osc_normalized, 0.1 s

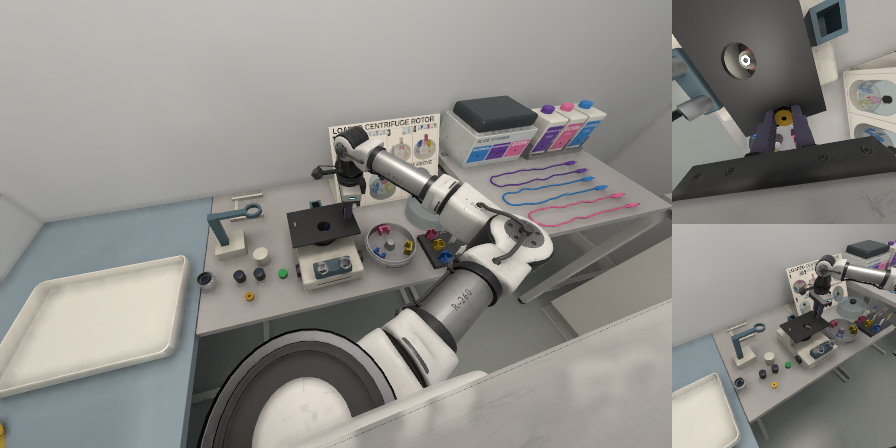R 694 -198 930, 0 1 -100, 98 -19 0, 22. Base. Head -17 50. Camera 243 -22 1450, 61 -19 -77, -30 -95 0

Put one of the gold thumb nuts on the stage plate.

[0.000, 0.000, 0.000, 0.000, 0.001, -0.324, 1.00, 0.000, 0.000, 0.000, 0.000, 0.000]
